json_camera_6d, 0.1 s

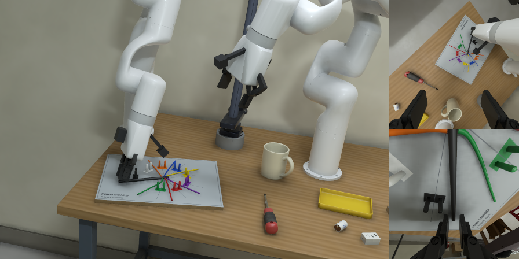R -200 118 1483, -32 94 15, 33 25 -91, 19. L 102 -93 1346, -39 83 41, -52 -56 64, 89. Camera 1556, 9 -92 -39
{"right": {"position": [-0.200, 0.118, 1.483], "rotation": [0.889, 0.244, 0.389, 0.328, 0.254, -0.910], "gripper": 0.019}, "left": {"position": [0.102, -0.093, 1.346], "rotation": [-0.763, -0.038, -0.646, -0.518, -0.562, 0.645], "gripper": 0.089}}

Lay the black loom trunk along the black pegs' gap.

{"right": {"position": [-0.203, 0.121, 1.483], "rotation": [0.891, 0.239, 0.385, 0.328, 0.248, -0.912], "gripper": 0.000}, "left": {"position": [0.102, -0.093, 1.346], "rotation": [-0.763, -0.038, -0.646, -0.518, -0.563, 0.645], "gripper": 0.089}}
